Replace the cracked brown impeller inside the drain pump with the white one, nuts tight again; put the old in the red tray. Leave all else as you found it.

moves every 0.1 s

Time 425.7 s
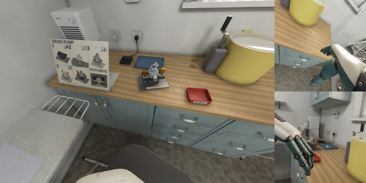C549 R677576267500600500549500587096t515488623i521606624m504606625r487607622l472604602e616519183 E531545

R498498499
hold
Ri501500500r500489501l500498501
Ri502500500m501500500r500458494l502476507
Rm502500500r502436467l506446496
Rm502500500r503448447l507438468
Ri501500500r502475456l504461454
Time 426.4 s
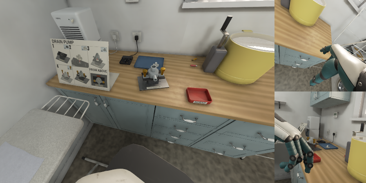C549 R677576267500600500549500587096t515488623i523606624m506606625r489543592l477551599e616520183 E531545

Rl502488462
hold
Rr500501495l501500494
Rr500500498l500500498 B499500503
Rr500500498 B498499510
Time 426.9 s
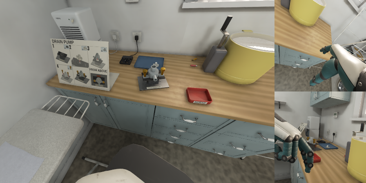C549 R677576267500600500549500587096t515488623i524605624m506606625r490540568l479539560e616520183 E531545

Rr500500498 B496497521
Rr500500498 B494495531
B492494541
Rr500501499 B490493550
R498498500 B489492558
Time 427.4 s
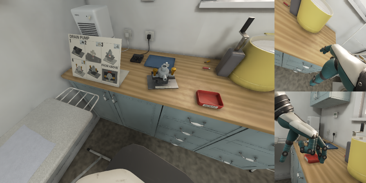C549 R677576267499600500549500587096t515488623i524605624m506606625r490540566l478539560e616520183 E531545

B488491565
B486490571
B485490576
B485489580
B485488581
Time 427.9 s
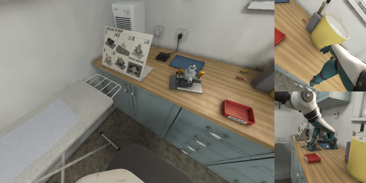C549 R677576267500600500549500587096t515488623i524605624m506606625r490540566l478539560e616519183 E531545

B485488581
B485489579
B485489578
B486490574
B487490568
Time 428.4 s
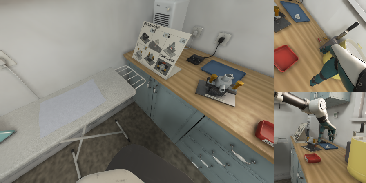C549 R677576268500600500549500587096t515488623i524605624m506606625r490540566l478539560e616519183 E531545

B488491562
B490493554
B492494545
B493495535
B494496526
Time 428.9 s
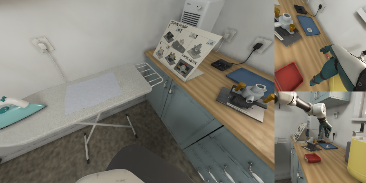C549 R677576268500600500549500587096t515488623i524605624m506606625r490540566l478539560e616519183 E531545

B497498516
hold
hold
hold
hold
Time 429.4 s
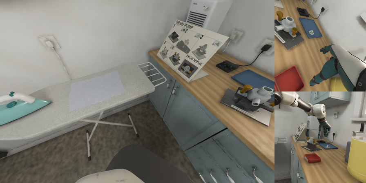C549 R677576267500600500549500587096t515488623i524605624m506606625r490540566l478539560e616519183 E531545

hold
E496499
E479495
E451487
E417478
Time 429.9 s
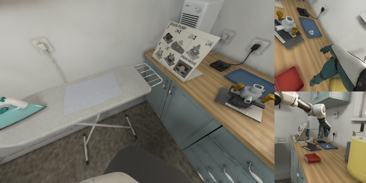C548 R674576280500600500543500590096t515488623i524605624m506606625r490540566l478539560e619519191 E526544

E386470
E365464
E357462
E361463
E377468
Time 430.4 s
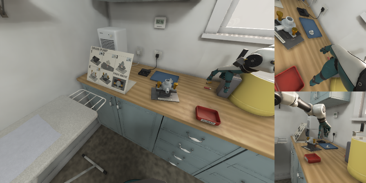C539 R608578372500600500477500597096t515488623i524605624m506606625r490540566l478539560e621522268 E488533

E405475
E442485
hold
hold
hold
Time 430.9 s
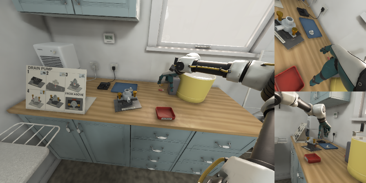C533 R557580396500600500447500585096t515488623i524605624m506606625r490540566l478539560e603524302 E468528

hold
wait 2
R500500497500501502500t500504501i500494501m500495500
R499502496500502505500t500512501i500485501m500488500
R496505495501503509500t500511501i500486501m500488500
R492505495502504511500t500513500i500489500m500488500
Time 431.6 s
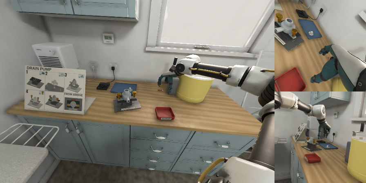C533 R556581396496600500448498585086t515495624i524595626m506598625r490540566l478539560e607531302 E468528

R486506496502504513500t500512500i500489500m500488500
R480505497502504512500t500513500i500489500m500488500e508568506
R475504498502503511500t500513500i500489500m500488500e500562508
R473503499502503509500t500512500i500490500m500488500
R471502501503504508500t500509500i500495500m500495500
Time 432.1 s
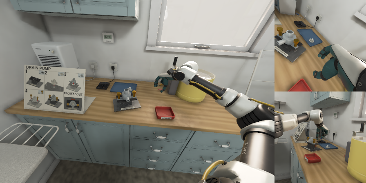C533 R546583395475597504455485588046t515516624i524577626m506578625r490540566l478539560e611559304 E468528

R470500502503504506500t500502500i500496500m500495500
R468499504502505505500t500502500
R468498505501506503500t500507499i500494499m500494499r500500499l501500499
R467497505500508502500t500502500i500499500m500499500r500499500l501500500
R468497504499509501500i500501500
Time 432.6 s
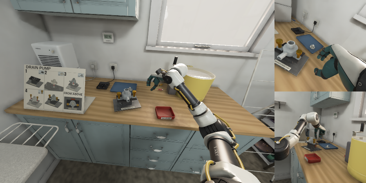C533 R531583397468594509466479592032t515523624i524570625m506571625r490540565l479539559e590590315 E468528

R468496503498510500500r500500501
R468496502496511499500
R468495501494512499500t500499500
R467496499492513498500
R466496497491514498500
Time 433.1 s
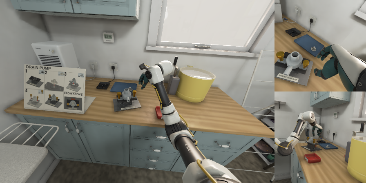C533 R515582398470595508484487598037t515521624i524573626m506573625r490540566l479539560e555601323 E468528

R465496496490515497500
R465495495490516496500
R464496493490516495500
R464497492491516494500
R464498492493516492500
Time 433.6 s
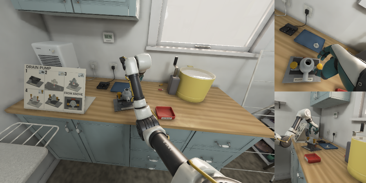C533 R499580395476597499510504599037t515521624i524573626m506573625r490540566l479539560e521594323 E468528

R464500492495516490500
R464502492497515488500
R468504492499513488500
R472505492501510489500
R479505492502507491500
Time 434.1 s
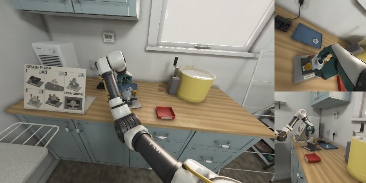C533 R483582392494600498534504594037t515521624i524573626m506573625r490540566l479539560e500587315 E468528

R485503493502504493500
R492501495
R497500498501501498500
hold
hold
